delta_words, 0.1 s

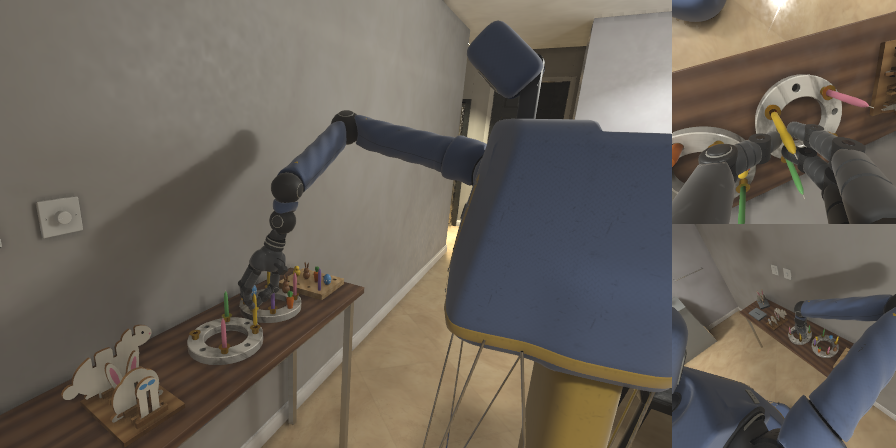R -231 529 1027, -33 94 -5, -73 -29 -62, 2, tips 0 -14 176, 15 13 178, -15 8 177. Base. Camera 659, 1 26 96, 100 -3 0

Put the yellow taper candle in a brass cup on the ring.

R down 7 tipaway 0 close 2t500504498i500494498m500500500 B500500500
